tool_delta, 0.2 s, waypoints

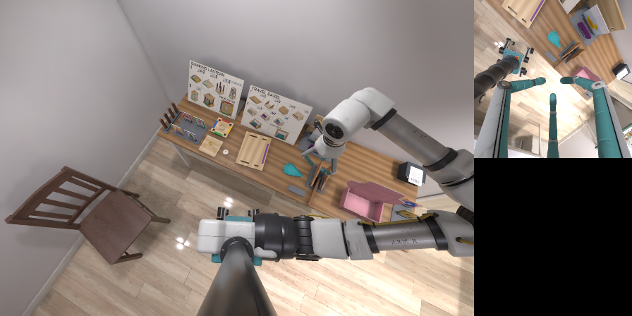R 309 676 239, 19 98 -2, 97 -19 -18, 36, tips 0 -25 200, 21 12 200, -21 12 200. Base. Camera 1235, 0 93 36, 100 1 0

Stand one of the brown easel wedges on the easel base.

R496504522487485534500t500500499i500500500m500500500 B500500500
